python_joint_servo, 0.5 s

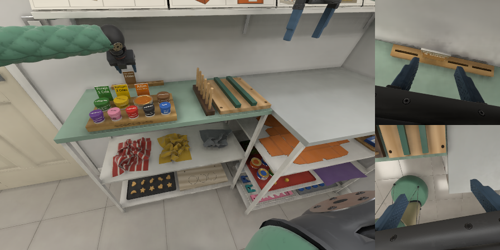R joints 16 119 5 115 124 -96 24, 505 -542 308, 0 0 -100, 0 -100 0, 110. L joints 106 28 -101 93 70 -67 64, 937 10 114, 60 -8 -79, -14 -99 0, 63. Torso joints 481. Base. Camera 139 -32 397, 70 -25 -67, -34 -94 0
right.servo_j([0.279, 2.071, 0.086, 2.012, 2.172, -1.683, 0.427])
right.gripper.move(0.110)
left.servo_j([1.849, 0.482, -1.758, 1.624, 1.226, -1.163, 1.117])
left.gripper.move(0.063)
torso.move(0.481)
base.move(0.000, 0.000, 0.000)

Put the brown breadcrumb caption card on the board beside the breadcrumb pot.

right.servo_j([0.281, 2.070, 0.085, 2.013, 2.172, -1.683, 0.428])
left.servo_j([1.834, 0.472, -1.765, 1.578, 1.222, -1.137, 1.090])
